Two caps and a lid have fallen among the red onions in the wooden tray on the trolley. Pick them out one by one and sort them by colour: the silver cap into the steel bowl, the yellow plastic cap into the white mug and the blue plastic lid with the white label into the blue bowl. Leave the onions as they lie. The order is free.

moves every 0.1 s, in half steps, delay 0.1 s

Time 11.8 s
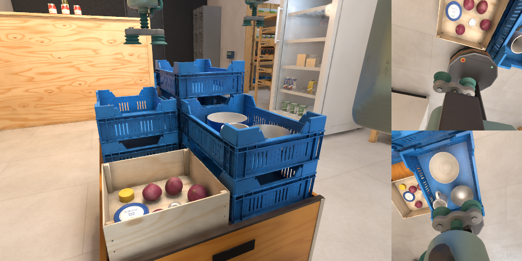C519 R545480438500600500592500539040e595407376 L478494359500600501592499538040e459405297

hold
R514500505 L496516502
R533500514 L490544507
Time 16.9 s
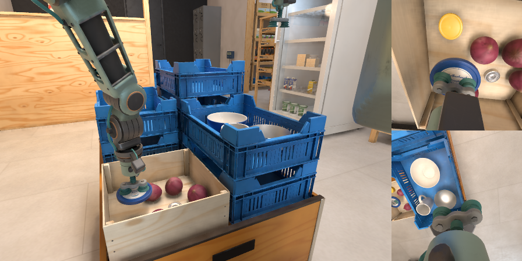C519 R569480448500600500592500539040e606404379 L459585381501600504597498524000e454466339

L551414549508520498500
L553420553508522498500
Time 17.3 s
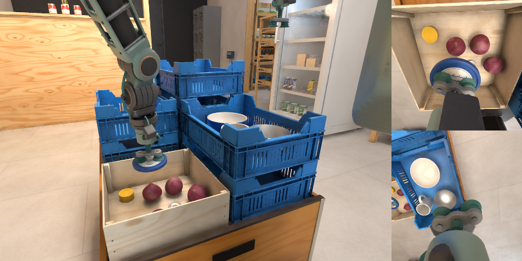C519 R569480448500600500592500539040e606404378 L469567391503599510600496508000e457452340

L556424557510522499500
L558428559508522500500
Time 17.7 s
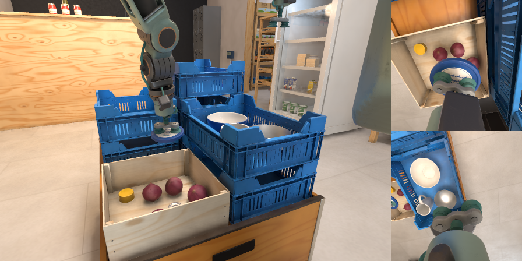C519 R569480448500600500592500539040e606404378 L482550403506599516600496491000e465442343

L570448564510522503500e550480523
L576456569510522503500e556490529
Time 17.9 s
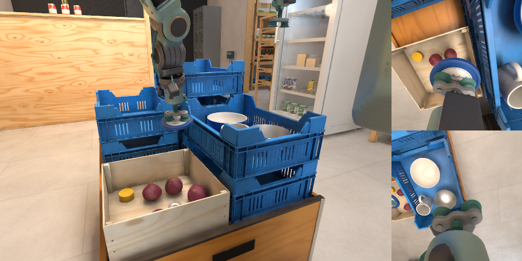C519 R569480448500600500592500539040e606404378 L489544409506598519599497483000e471438345

L579466571512522505500e562496532
L581476571512522505500e568504534
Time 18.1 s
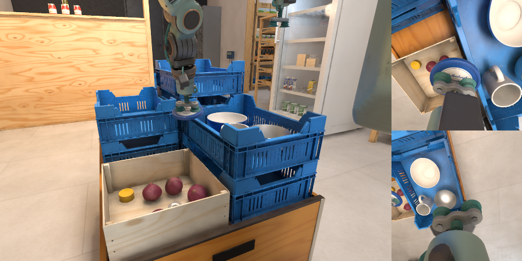C519 R569479448500600500592500539040e606404378 L497539416506597522597499475000e477437348

R500500500 L581486573512524507500e572516536
L581500575512524507500
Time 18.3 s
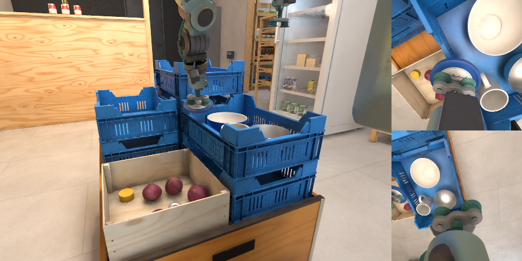C519 R569480448500600500592500539040e606404379 L505536424506596526594503467000e484437352

L577512577512524507500
L573524578514524507500
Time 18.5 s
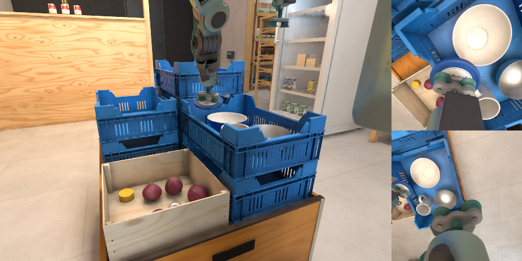C519 R568479447500600500592500539040e606404378 L514536432506595529591507459000e492440356

L563534572514524507500
L548534557512520507500
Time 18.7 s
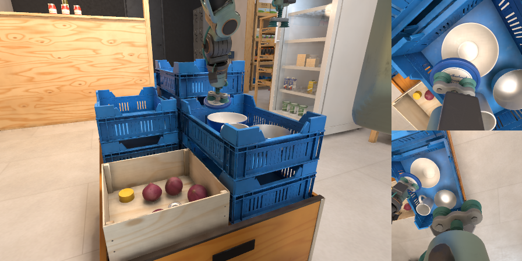C519 R568479447500600500592500539040e606404378 L522538440506594533587511452000e501446360

L531526542508514505500
L515514523
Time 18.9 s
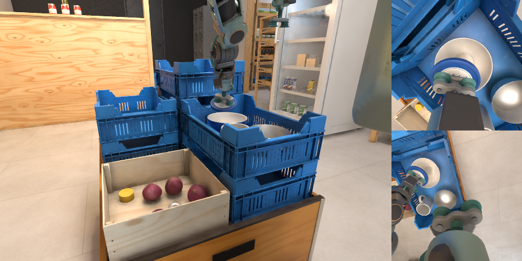C519 R569480448500600500592500539040e606404378 L528542446507593536582515445000e507452363

L504506508502502500500
hold
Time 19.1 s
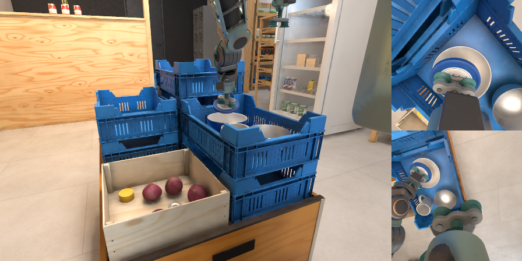C519 R568480448500600500592500539040e606404378 L530543449507592538581517443000e510455364

hold
L502518498
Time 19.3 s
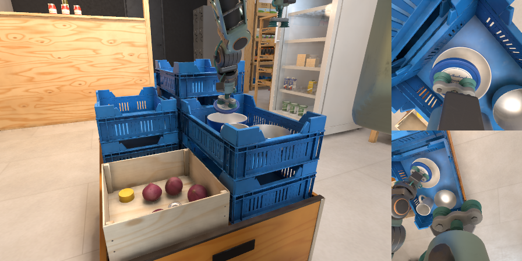C519 R568479447500600500592500539040e606404378 L530543449507592538580517443000e510456364

L506540496
L506558496
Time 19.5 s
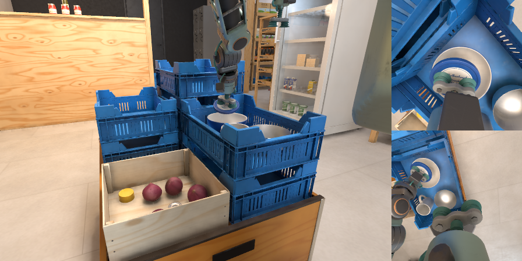C519 R568479447500600500592500539040e606404378 L530545449507592538580517443000e510456364

L504564498
L502558500
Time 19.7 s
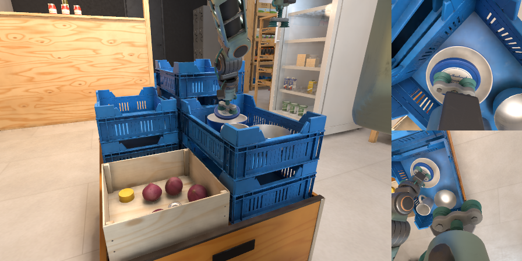C519 R568480448500600500592500539040e606404378 L531551449507592538581517443000e511461364

L500548500
L500536500
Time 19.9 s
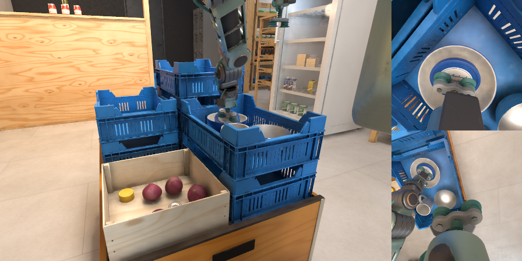C519 R568480448500600500592500539040e606404378 L531557449507592538581517443000e512466365

L500524500500500502530
L500512500
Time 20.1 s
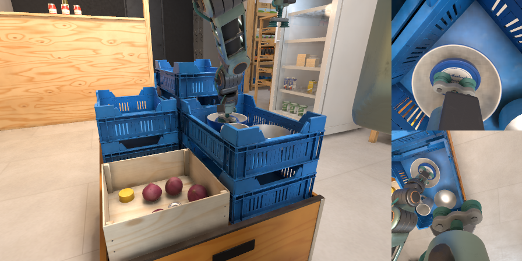C519 R568480448500600500592500539040e606404378 L531561449507592538581517443000e512469365

hold
hold
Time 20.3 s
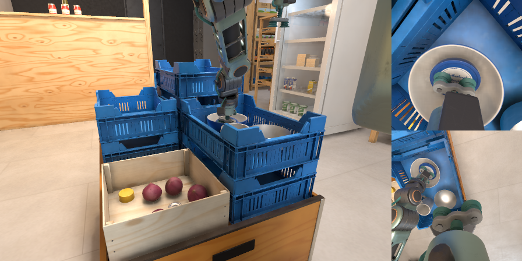C519 R568479448500600500592500539040e606404378 L531563449507592538580517443000e513471365

hold
hold
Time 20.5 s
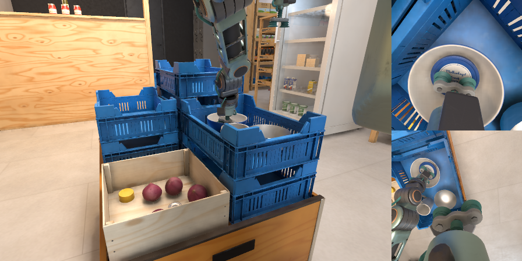C519 R568480448500600500592500539040e606404378 L531563449506592538580517443040e513471365

hold
L500500500
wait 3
L500486500
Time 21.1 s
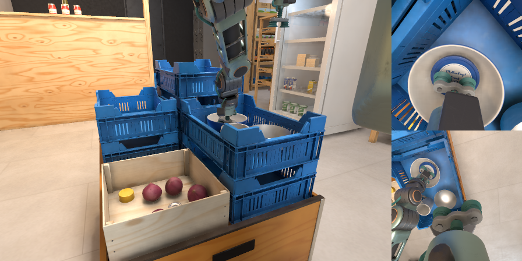C519 R568480448500600500592500539040e606404378 L531563449506592538580518443040e513471365

L500470500
L496450496
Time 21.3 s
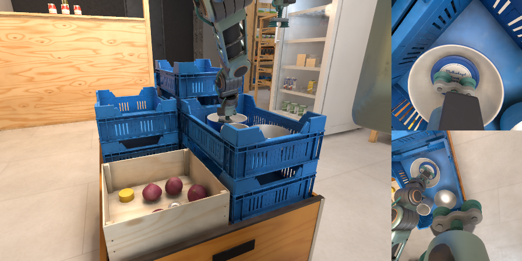C519 R568480448500600500592500539040e606404378 L531562449506592538580518443040e513470365

L489438491500504500500
L469426480498508504500
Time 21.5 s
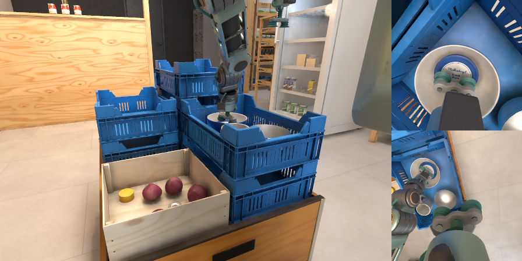C519 R568480448500600500592500539040e606404378 L531557449506592538580518443040e512466365

L446428465495512508500e453418483
L431432454493516510500
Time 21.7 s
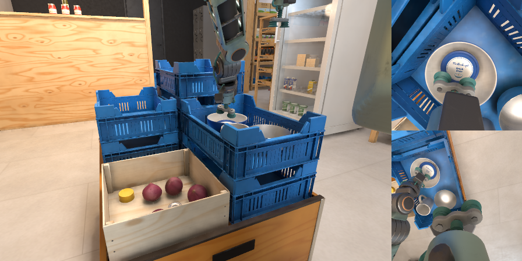C519 R569480448500600500592500539040e606404378 L528550447506592538579519441040e509457364

L423438449491518511500
L414454443491518511500
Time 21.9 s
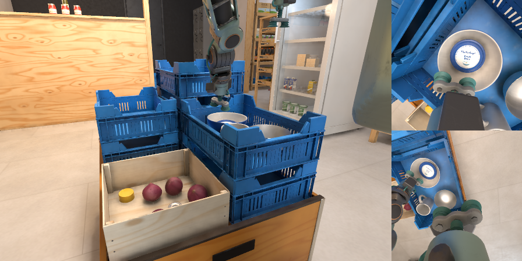C519 R568480448500600500592500539040e606404379 L521542442505593535574520436040e503448361

L412472441489518511500
L410496441489520509500
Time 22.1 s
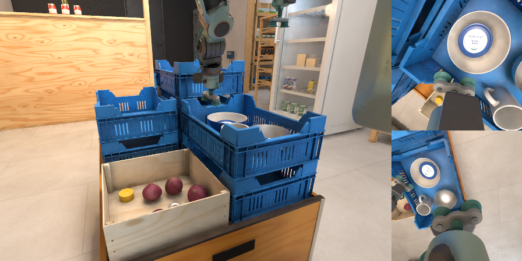C519 R568480448500600500592500539040e606404379 L512537436503595532569521431040e498440358

L410516441488520507500
L414536441488518507500
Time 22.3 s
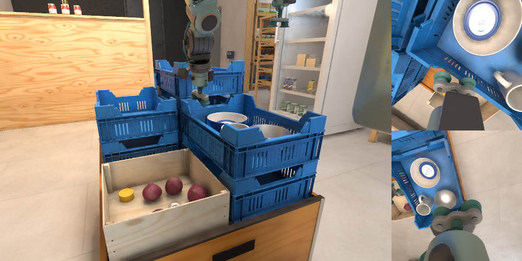C519 R569480448500600500592500539040e606404379 L502536430502596529563521425040e493436355

L418548443488516507500
L423558447488516505500e455526493
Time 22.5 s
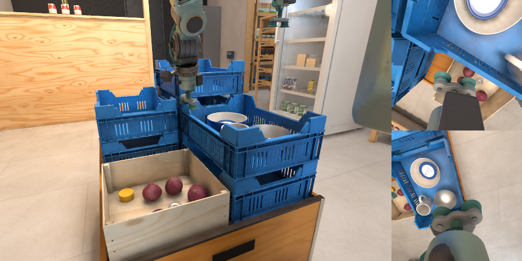C519 R568480448500600500592500539040e606404379 L493539424501597525557520420040e488435353

L427564448488518503500
L429568448488516503500
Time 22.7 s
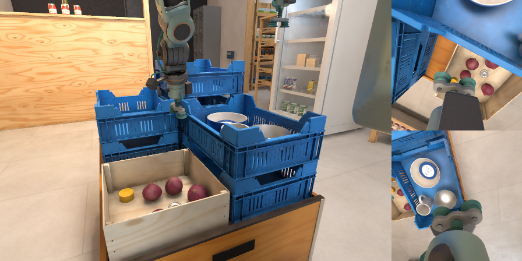C519 R569480448500600500592500539040e606404378 L485545418501598521552517416040e483438352

L431568448488516505500
L431570450488516505500
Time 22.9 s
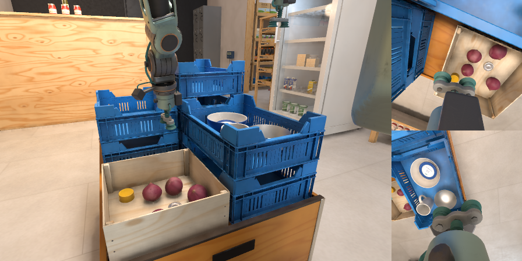C519 R568480448500600500592500539040e606404378 L477553413501599517546514413040e479441352

L433570452490516503500
L433572452490516503500
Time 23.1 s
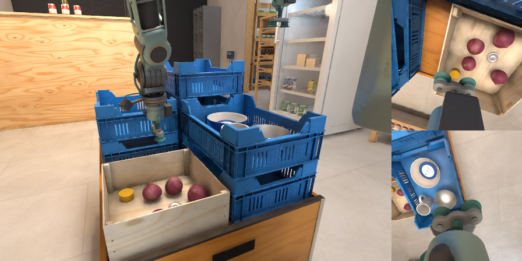C519 R569479448500600500592500539040e606404378 L470560407500599512541511409040e477446352

L433570450490516503500
L435570452488518501500
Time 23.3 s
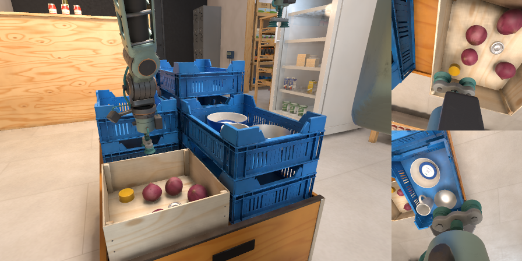C519 R568480448500600500592500539040e606404378 L462568402500600509535508407040e474452352

L437566456490516501500
L450552465492512500500
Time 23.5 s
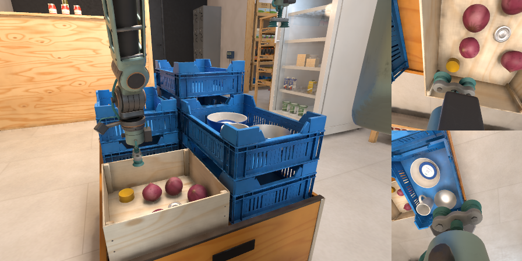C519 R568480448500600500592500539040e606404378 L455576397501600504529504404040e471458352

L464538474494508500500
L483518485
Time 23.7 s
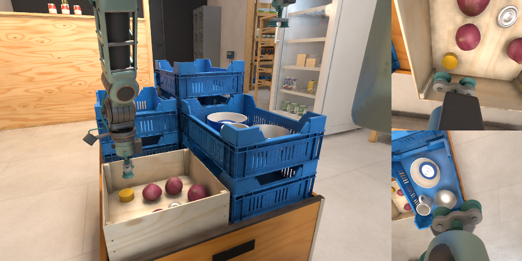C519 R568480448500600500592500539040e606404378 L450582393501600501524501403040e469464351

L496506494500502502500
hold
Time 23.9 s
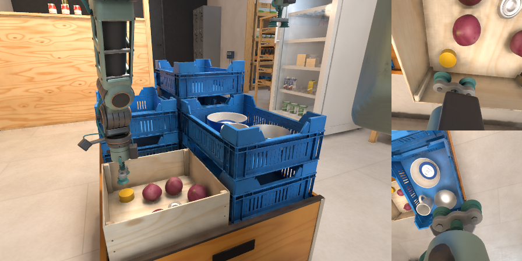C519 R568480448500600500592500539040e606404378 L447584391501600500523500403040e468466351

hold
L500518502
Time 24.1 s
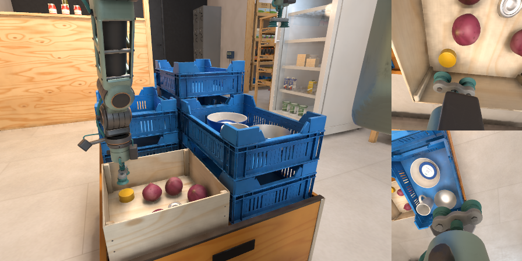C519 R568480448500600500592500539040e606404378 L447584391500600500522500402040e468466351

L500538502
L500556502
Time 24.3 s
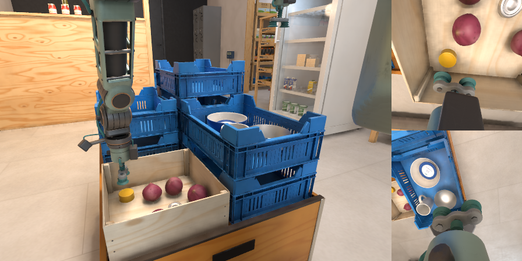C519 R569479448500600500592500539040e606404378 L447585391500600500522500402040e469468351

L500562502
L500556500
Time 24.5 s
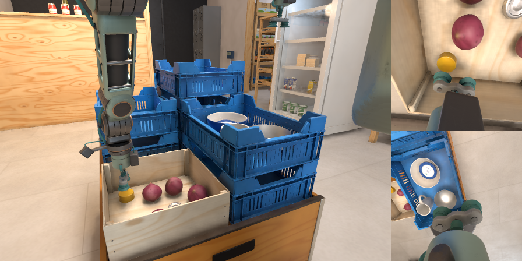C519 R568480448500600500592500539040e606404378 L447591392500600500522500402040e469473351

L500542500
L500526500
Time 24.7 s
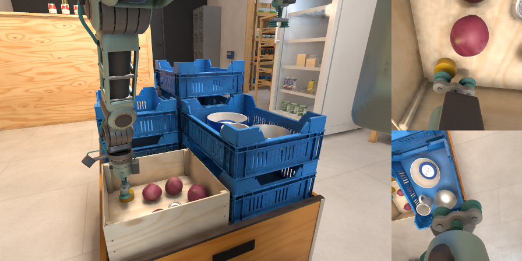C519 R568480448500600500592500539040e606404378 L447598392500600500522500402040e469480351

L502514500
L500506500
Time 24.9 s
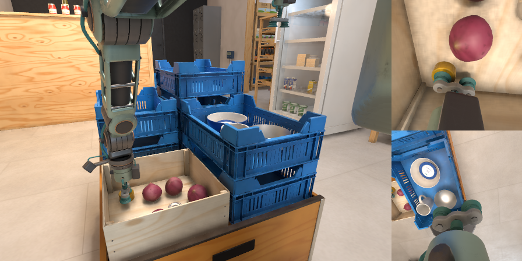C519 R568480448500600500592500539040e606404378 L447601392500600500522500402040e470484351

L500502500
hold
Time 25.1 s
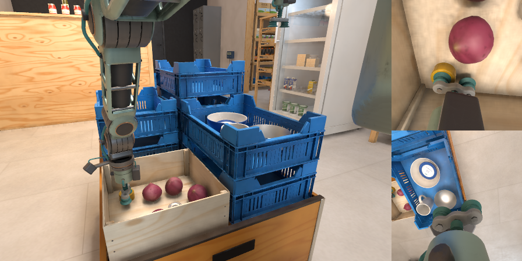C519 R568480448500600500592500539040e606404378 L447602392500600500522500402040e470484351

L500500500500500500460
hold
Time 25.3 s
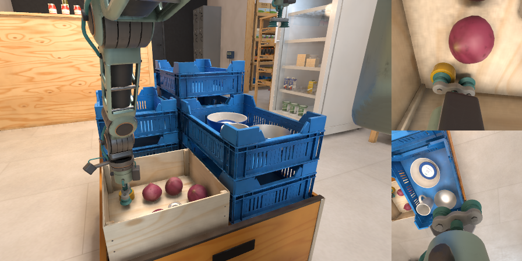C519 R568480448500600500592500539040e606404378 L447602392500600500522500402040e470484351

hold
hold
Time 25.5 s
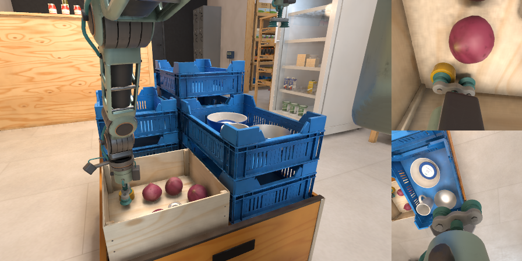C519 R568480448500600500592500539040e606404378 L447602392500600500522500402000e470484351

hold
hold
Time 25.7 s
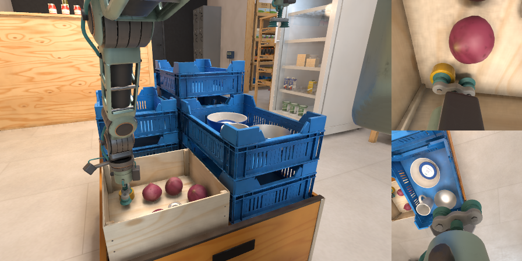C519 R568480448500600500592500539040e606404378 L447602392500600501522501402000e470484351

hold
hold
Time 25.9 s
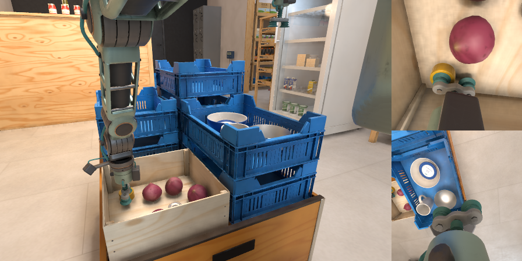C519 R568480448500600500592500539040e606404378 L447602392499600502522503403000e470484351

hold
L502476498e494482500
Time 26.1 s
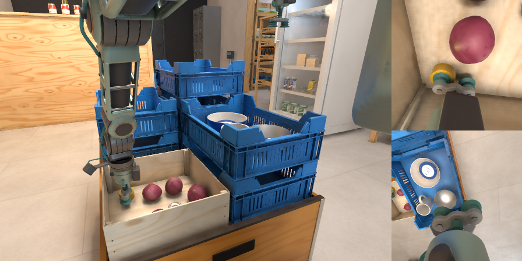C519 R568480448500600500592500539040e606404378 L447602392499600503522503403000e469484351

L504450498494498496500
L518424501494492494500
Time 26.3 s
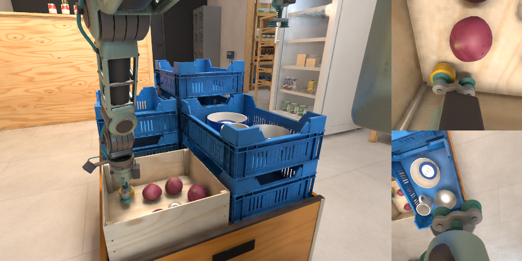C519 R568480448500600500592500539040e606404378 L447598392499600503522503403000e469482351

L536410504491486491500
L555404507491482487500
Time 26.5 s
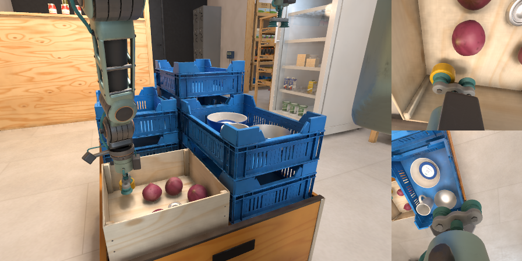C519 R568480448500600500592500539040e606404378 L450590392501600503526503403000e467474350

L567408508489478483500
L575416509489478483500
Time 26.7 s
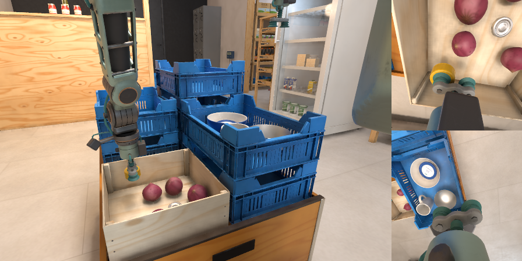C519 R569480448500600500592500539040e606404378 L456580393505600503533501406000e467463350

L579420509489478483500
L583422507489476481500
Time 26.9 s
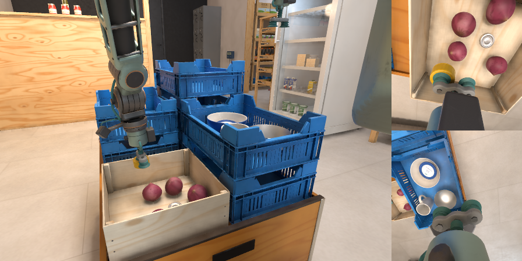C519 R568480448500600500592500539040e606404378 L464571394510599502541497409000e468455349

L585424507487476481500
L587424509487476481500
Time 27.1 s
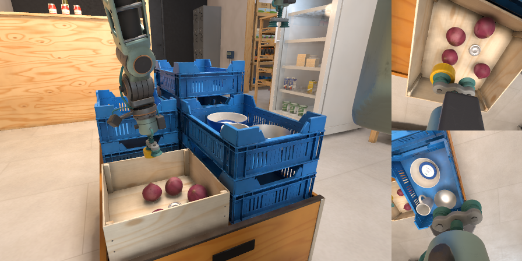C519 R568480448500600500592500539040e606404378 L473563395516599501549493413000e469448348

L587424511487476481500e501462486
L587426509487476481500
